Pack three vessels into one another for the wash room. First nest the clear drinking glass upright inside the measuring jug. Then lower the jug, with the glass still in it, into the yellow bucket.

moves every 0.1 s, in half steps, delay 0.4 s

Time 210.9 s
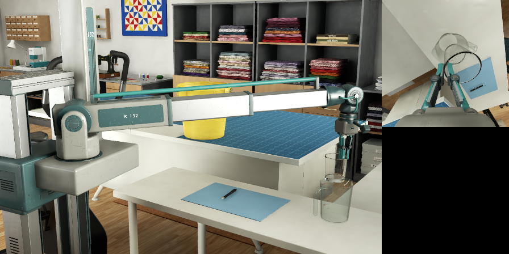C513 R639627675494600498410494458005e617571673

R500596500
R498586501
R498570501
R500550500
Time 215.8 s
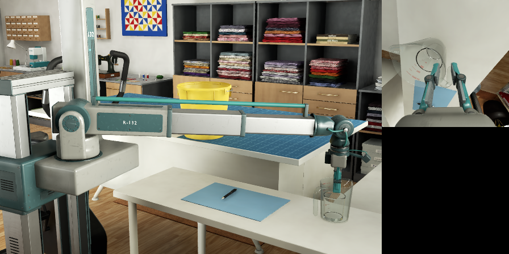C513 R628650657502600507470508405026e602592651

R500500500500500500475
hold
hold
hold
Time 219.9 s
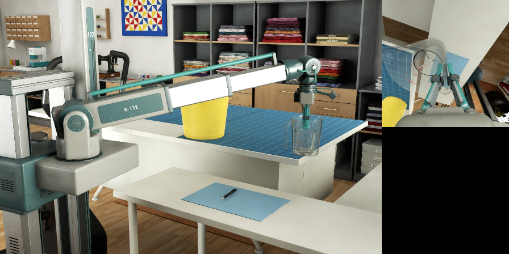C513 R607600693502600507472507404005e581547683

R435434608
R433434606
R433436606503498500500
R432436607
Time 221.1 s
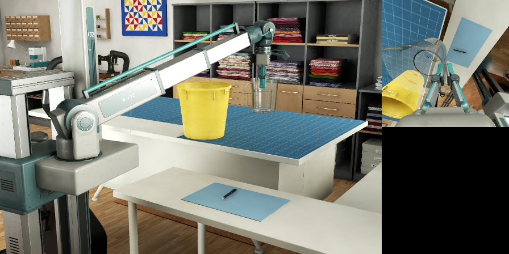C513 R573568748502600508473508404005e551519731

R430450611
R430454614
R428458615
R429462617
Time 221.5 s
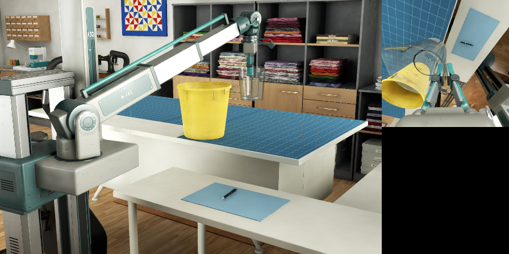C513 R560556769502600508474508404005e542510748

R428468615503498500500
R428474618
R426478619
R426482619
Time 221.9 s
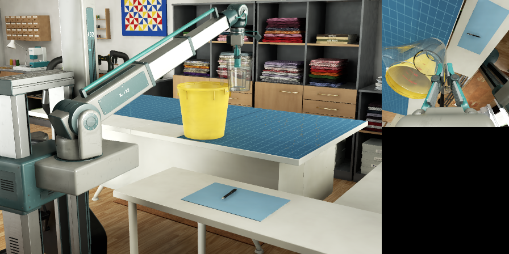C513 R550550786502600508475508404005e532503765

R426486619
R426492619503498500500
R428496618
R430496611
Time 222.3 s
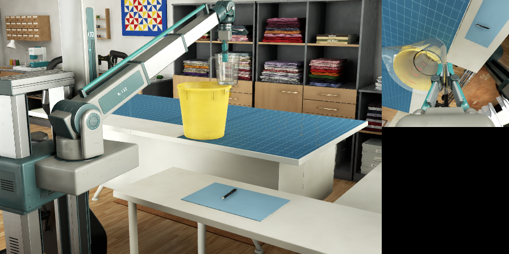C513 R536545808502600508476509403005e521499783

R437496601
R449496578
R465496553
R482496529
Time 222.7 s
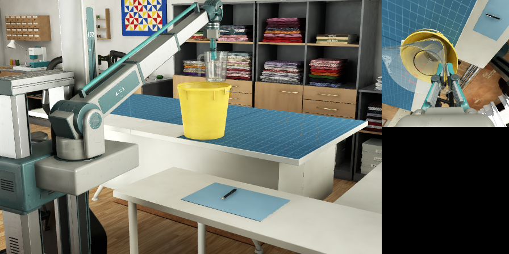C513 R524544828502600508476509403005e511497802

R493496511
hold
hold
hold
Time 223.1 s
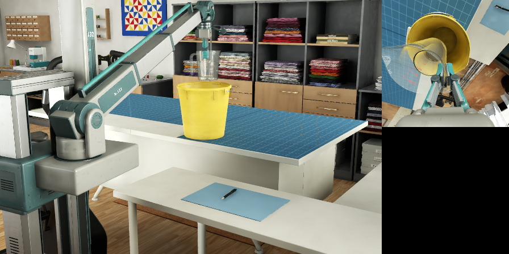C513 R516544841502600509476509403005e503497816

hold
R503510500
R506526498
R509556498
R509584498
R507606499
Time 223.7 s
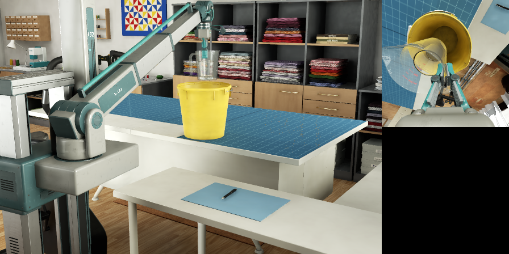C513 R515544842502600509476509403005e502497817

R504616499500498500500
R502622499
R499622498
R499622498
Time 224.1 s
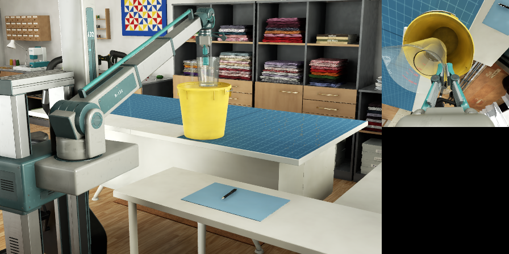C513 R517555842502600509476509403005e503505817

R499622498
R499622498
R499622498
R500620500
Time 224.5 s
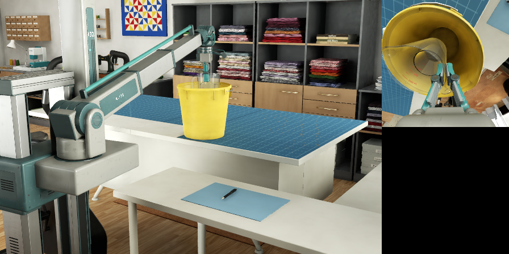C513 R517576842502600508477508403005e504523817

R500616500
R500596500
R499574498
R499548498
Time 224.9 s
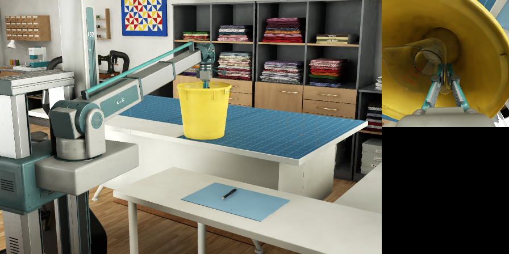C513 R517597842502600508477508403005e503543816

R499530498
R499516498
hold
hold
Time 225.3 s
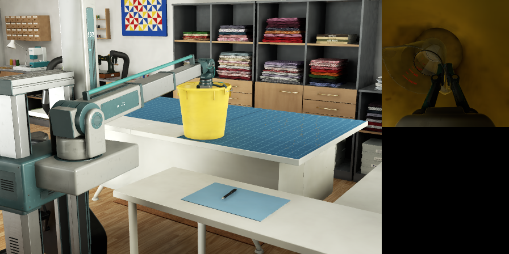C513 R517614842502600508477508403005e503559816

hold
R501510502498500501514
hold
R500508500
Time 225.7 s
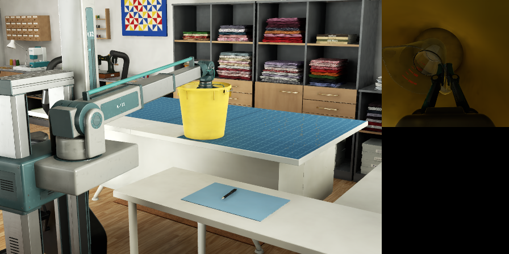C513 R517616842502600509477509403005e503562815

R500500500
R499494498
R500494500
R500486500
R500470500500500500504
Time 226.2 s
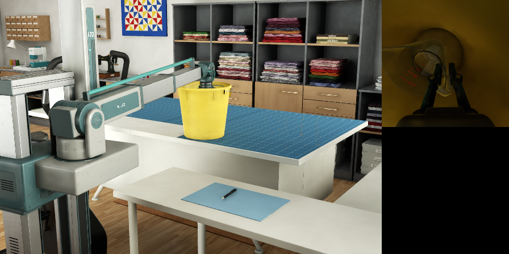C513 R517617842502600508477509403015e503562816

R500442500502500499500
R500414500503500498511
R501388502509500495500
R500372500515500490510
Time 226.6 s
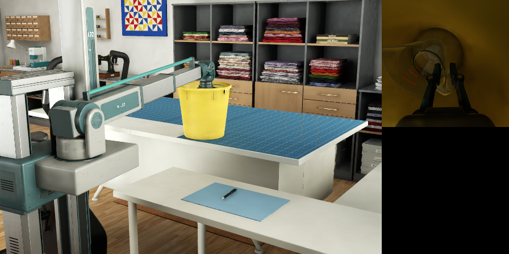C513 R517616842502600508477508403020e503561816

R500364500520500490500
R495364497523502487515
R487368490528502483500
R477378480534500481517
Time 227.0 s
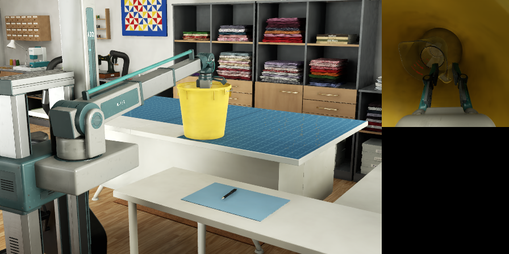C513 R517603842503599510477511403031e503550815

R467398468537500479500
R457420458538500477517
R450440453538500477500
R448450450538500477515
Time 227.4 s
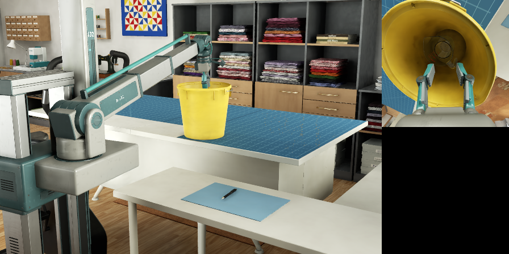C513 R516580842510597523478525406052e498531808

R452458452537500479500
R455464456534502481507
R466474466526502485500
R474482477518500491500
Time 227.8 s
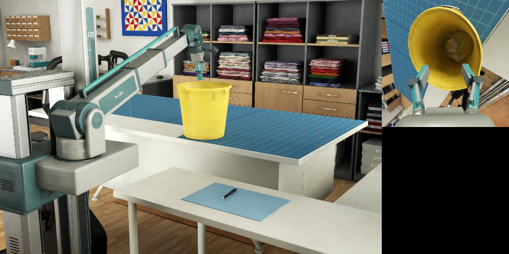C513 R510565835522587543483547413074e485523790

R486490488511500494500
hold
hold
hold
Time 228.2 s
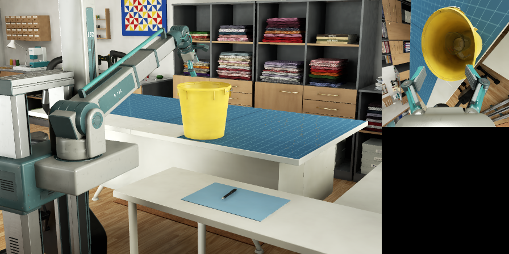C513 R503559828531576558488563423086e473525774

hold
hold
hold
hold
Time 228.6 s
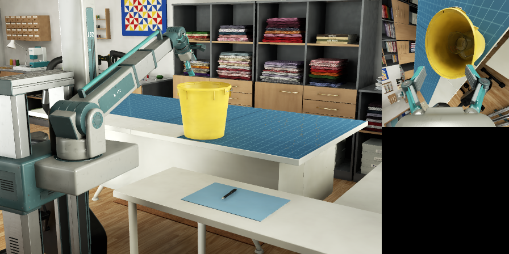C513 R500557826534571562490568428086e470526770

hold
hold
hold
hold
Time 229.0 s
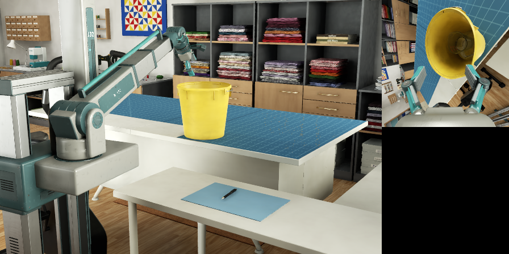C513 R500557826534571562490568428086e470526770

hold
hold
hold
hold
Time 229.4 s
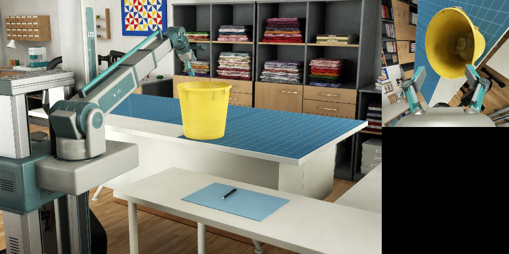C513 R500557826534571562490568428086e470526770

done
